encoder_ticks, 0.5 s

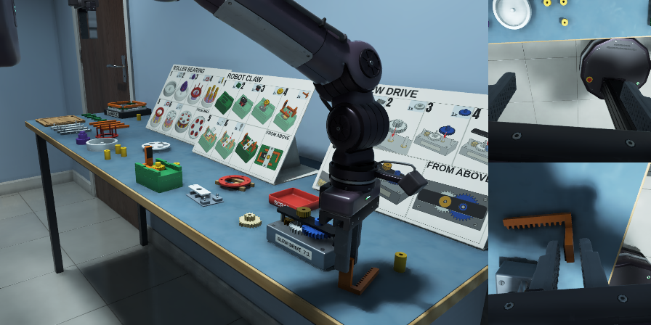R joints 83 52 -124 50 -56 20 -17, 511 -535 51, 0 0 -100, -93 -37 1, 20. L joints 9 129 2 125 -76 38 127, 348 374 383, 0 0 -100, 0 -100 0, 110. Torso joints 806. Base. Camera 82 -943 375, 49 82 -29, 86 -51 0
2998,2644,641,2613,1409,2280,1856,20,2150,3511,2076,3466,1187,2480,3497,110,806,0,0,2048

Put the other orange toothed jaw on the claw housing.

2997,2643,641,2611,1409,2281,1856,0,2151,3511,2076,3466,1187,2480,3497,110,806,0,0,2048
